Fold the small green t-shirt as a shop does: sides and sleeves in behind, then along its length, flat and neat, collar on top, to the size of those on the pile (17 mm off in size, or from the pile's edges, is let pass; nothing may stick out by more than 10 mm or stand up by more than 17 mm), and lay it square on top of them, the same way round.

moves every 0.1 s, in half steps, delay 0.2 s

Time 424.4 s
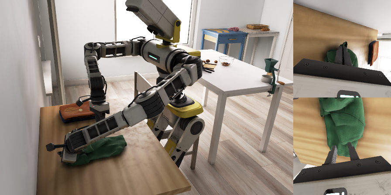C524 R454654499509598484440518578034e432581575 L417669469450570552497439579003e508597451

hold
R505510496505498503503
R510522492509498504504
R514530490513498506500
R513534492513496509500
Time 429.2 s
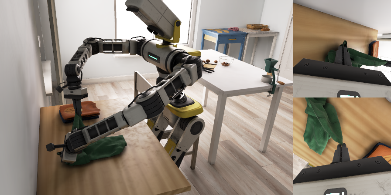C524 R419648524511597480408518536003e425581606 L417669469450570552497439579003e508597451

R463524538494486501500
R467526536496486502500
R469528532496488502500
R473532530496490502500
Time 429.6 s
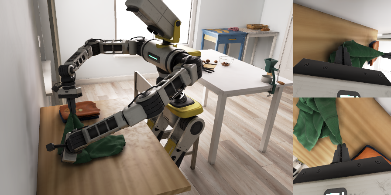C524 R410653533513597477405518524003e425585613 L417669469450570552497439579003e508597451

R477532528496490502500e501508510
R479530525499490502500e501508506
R485522519499492502500
R492514512
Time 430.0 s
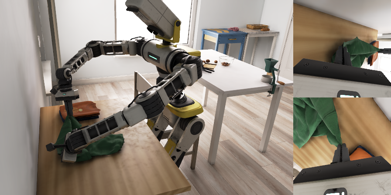C524 R404660540513596476403518516003e426588616 L417669469450570552497439579003e508597451

hold
hold
hold
R500500500
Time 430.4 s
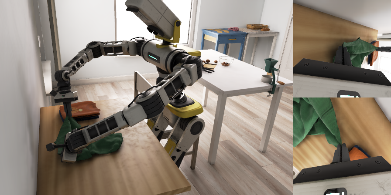C524 R403663542514596476402517513003e426589617 L417669469450570552497439579003e508597451

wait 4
L499500502
L499502504500500500510
L498502506500500500507
L498502503500500500503
L492502497
L488504492
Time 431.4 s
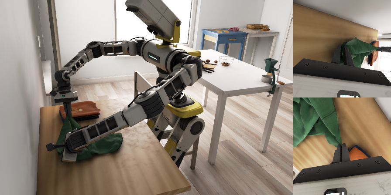C524 R403663542514596476402517513003e426589617 L417669469450570552497439579011e507598451

L485502490
L483496486
L482486484
L486480488500500500503
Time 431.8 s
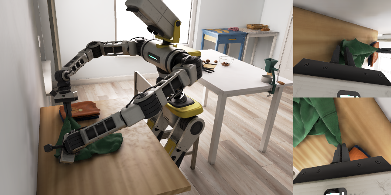C524 R403663542514596476402517514003e426589617 L414669468450570552497439579016e504600455

L493474488499498497500
L502472489496498495504
L507468490495500492500
L510464492497500491503
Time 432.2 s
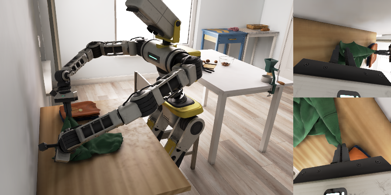C524 R403663542514596476402517513003e426589617 L412664465451570551496439579020e503596455

L515464495493498486500
L523466501488498482504
L536468507485498478500
L550472511485498476504
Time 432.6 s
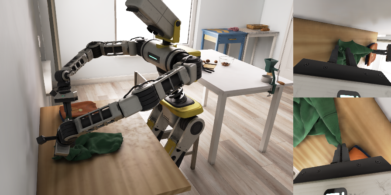C524 R403663542514596476402517514003e426589617 L415657464457577547490444582027e504586451

L556478517485496476500
L555488519484496477500
L550496518484496477500
L546504518483496479504e505466503
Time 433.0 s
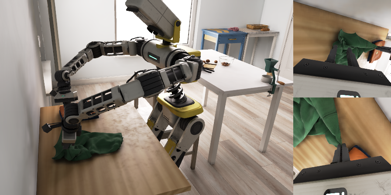C524 R403663542514596476402517514003e426589617 L425651467470588536479457588031e508572449

L541508517483496482500e502484501
L537512517487496484500e502490501
L531514515489498488500e499496502
L526514512490498489500e499500502
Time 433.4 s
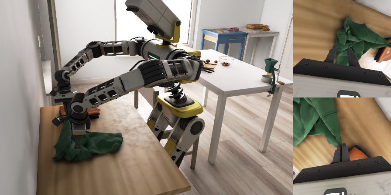C524 R403663542514596476402517513003e426589617 L435652470483596523471472592035e508567449

L514508507e497504501
Le500500500
hold
hold
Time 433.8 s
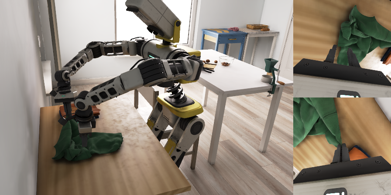C524 R403662542514596476402517513003e426588617 L440655472488598518468479593035e508567450

L500500500498500499500
L498500503
L491504518497500498500e487508508
L484506532495498497500e477520514
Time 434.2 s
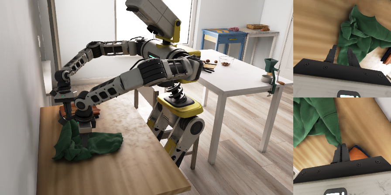C524 R403663542514596476402517514003e426589617 L440655473489598517468480593035e508566450

L478510541492496495500e465512527
L476514544492496495500
L476518544490496493500
L478522541488496492500
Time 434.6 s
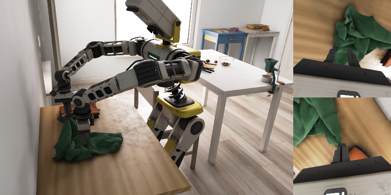C524 R403663542514596476402517513003e426589617 L436656480492599513466485593035e500569456

L481526536488496492500
L485528526490496493500e469522537
L493532514492496495500e476532525
L496532507493496496500e487532516
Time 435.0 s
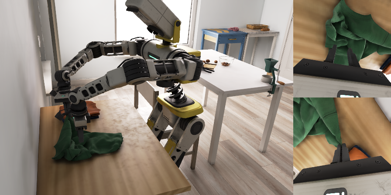C524 R403663542514596476402517514003e426589617 L431662488497600504463495593035e492572465

L498534503497498498500e488526514
L500536500e493526507
L501532498e498522503
L499528502500500500495
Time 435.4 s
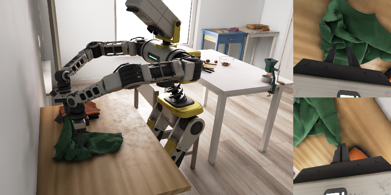C524 R403662542514596476402517514003e426588617 L430669490500600500460500592035e489579468

L497516505
L497504508500500500489
L497498508
L497500508500500500490
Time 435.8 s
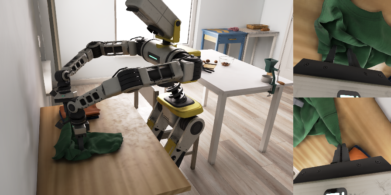C524 R403663542514596476402517514003e426589617 L430674490500600500460500592035e488582470

L497500505500500500492
L498500506500500500490
L497500508500500500495
L497500508500502500493
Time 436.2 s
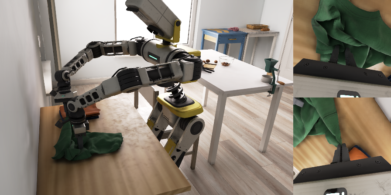C524 R403663542514596476402517513003e426589617 L430674492500600500460500592015e488582471

L497500505
L498500503
hold
hold
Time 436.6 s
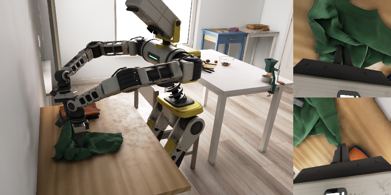C524 R403663542514596476402517513003e426589617 L429674493500600500461500592006e487582472

L500500500500500500495
hold
hold
hold
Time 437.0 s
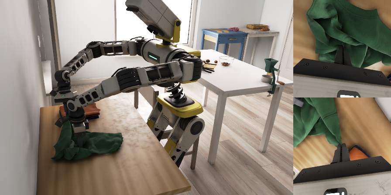C524 R403663542514596476402517514003e426589617 L429674493500600500461500592002e487582472

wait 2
L502486497502502501500
R502498501 L503472495503506502500
L505466492503508502500
R502498501 L509464489503510502500
L512462486505510503500
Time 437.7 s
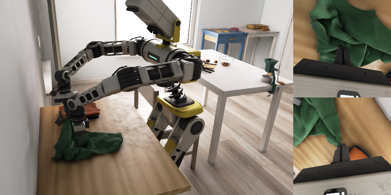C524 R403662542514596476402517513003e426588617 L429670492499600502464498593002e489579469

R502498504 L511460483505512503500
R502496504 L514458478505514503500
R503496502 L519458474507516504500
R506498502 L525456469508518505500
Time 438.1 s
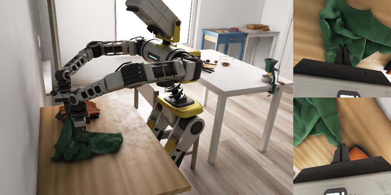C524 R403662543513596476402517514003e426588618 L432661489497600505472494596002e494573462

R505498503 L529458464508518505500
R505496503 L531464460506518506500
R505498503498498499500 L532470459506518506500
R507500504 L536482456507520504500
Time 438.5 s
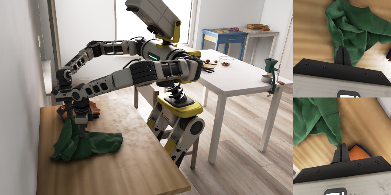C524 R404661543513596476402517514003e426588619 L437652482493599511485488598002e505568452

R508500505500500500500 L537494455506520506500
R507500507 L540504454505518508500
R509500508 L542508454504518505500e552504472
R510502507 L542512454502520504500
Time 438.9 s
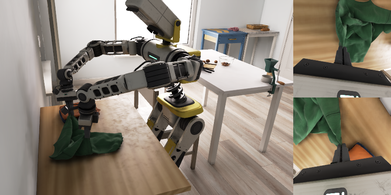C524 R406661544514596476402517513003e427587621 L445649472490598516501484599002e517569443

R510504507 L541514455501520506500
R510504507 L539516459503518507500
R509504508 L536516464503516507500
R510504507 L532522469501516506500
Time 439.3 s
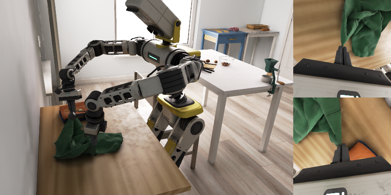C524 R408662546514596476402517513003e427588623 L455651462489597520516482597002e528571438

R510506507 L529528471501516503500
R510508507 L527532473501514503500
R507508507 L525534476499514504500
R506508506 L523536479499512504500
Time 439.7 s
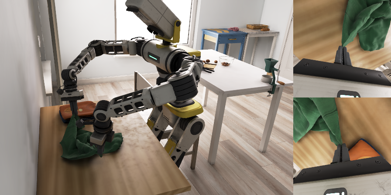C524 R410663547514596476402517513003e428588625 L462657455488597523528481594002e535575436

R507508504 L519536482499510504500
R507508504 L515532484501510503500
R507506504 L513526487499508502500
L509516494499504502500
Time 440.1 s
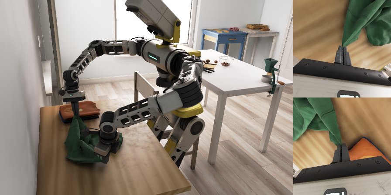C524 R412665548514596476402517513003e428589626 L466665450487596524537483591002e538579435

hold
L500500500
hold
hold
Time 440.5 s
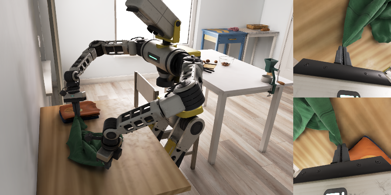C524 R412665549514596476402517513003e428589626 L468667449486596524540483590002e539580435

hold
R500502500
R500506500503496502500 L501504498498502499500
R502512501508494505500 L502510497497504498500
R503522499513490509500 L503518495494504498500
R503528499516486513500 L504524493492506497500
R501530498517484514500 L506526494491506496500e486500503
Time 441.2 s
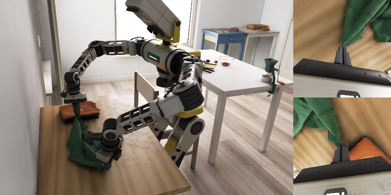C524 R413668549511598482401513509003e427589623 L468669449488597522541485590002e538581435

R501528498516484513500 L506524494491506496500e481498504
R502524501513488509500 L503518495492506497500
R502516501510492507510 L502514497496504499510
R500508500505496503507 L502508497498500499508
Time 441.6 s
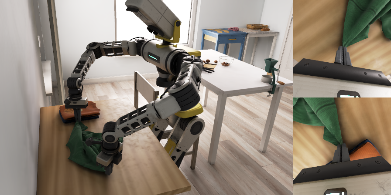C524 R413674549504600494400504500003e426590616 L469674447491598516545490589002e534581436

R500502500
L499498502500500500500
R500500500500500500510 L497498501500500500510
R497500498 L497500498
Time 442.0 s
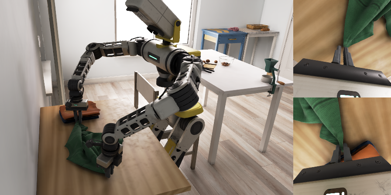C524 R413675549502600497400502498010e426590615 L470676447492598515545490589010e534581436

R495500497500500500508 L495500497500500500503
R495494497 L494494498
R495486497 L494486498
R493472496 L495472497
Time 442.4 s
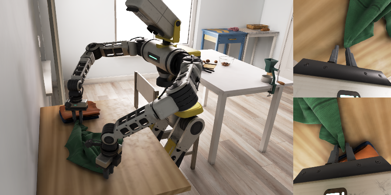C524 R412675548502600497400502498022e426590614 L469675447492598515545490589022e533581436

R495462497 L497460498
R504458501498506499500 L502458508500496500500
R514458507498512499500 L508458520503492499500
R519456508497514498500 L515458529503490499500
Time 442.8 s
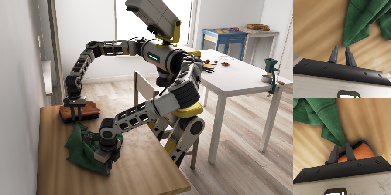C524 R412667548503600496400503500022e426587616 L468667447491598515544490589022e536578436

R524458506498516496503 L516458534503488499503
R531466508498518496500e503480521 L516464544502486497500
R534476510498520496500e504480524 L514472552502482497503
R538482511496522495500 L512478563502482497500
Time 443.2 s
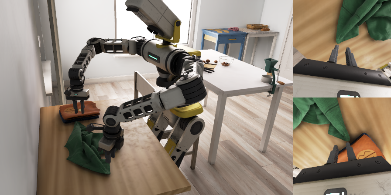C524 R417658550504600494401504512025e426582621 L471658455491598516536488593025e541573435

R543484511496522495503 L513482571502482497500
R546486511496522495500 L510482580502480497500
R548488510497524493500 L507486584503478495503
R550492511497524493500 L506490585503478495500
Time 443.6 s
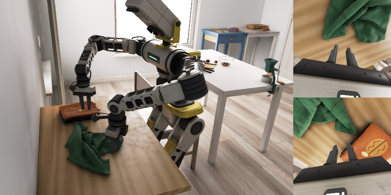C524 R427655552506599490404508528028e428581627 L474654470491598516522486597026e540571435

R552494512496524495500 L507492588502478497500
R552498512497524493500 L506496585502478497500
R550500511495524492503 L506500583502478497500
R550502511497522493500 L503506579502478497500e441494521
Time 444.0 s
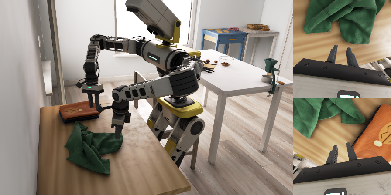C524 R438653555508599486412513545028e429581632 L475652489491598516505484599029e531569438

R548502510498522492500 L504510574502480497503e436496528
R546504511498520492500 L503512572502480497500
R543506511497520493500 L503514569502480497500
R541506510499518494500 L502514563502482497500
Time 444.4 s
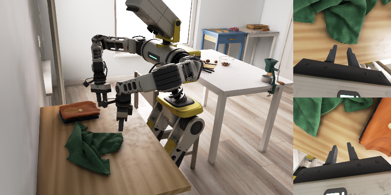C524 R448654557511598482422519559031e431582636 L476654506491598516489483598032e517568443

R538506508499516494503 L502514556501486496500
R532508506498514496500 L500514548499488497500
R527508506498512496500 L500514540501488498500
R517504504 L501508524
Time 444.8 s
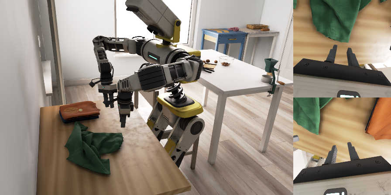C524 R457655559512597479431523568034e432584638 L476657519492599515478484596032e506572450

hold
hold
hold
hold
hold
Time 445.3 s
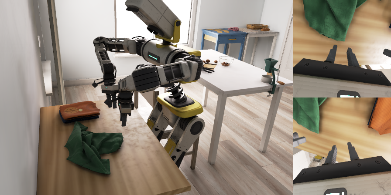C524 R459656559512597479433524570034e432585638 L477658522492598515475483595032e504573452

L501500491
L503502481
L507502467502500501500
L511502454e540490471
L512502446502500501500
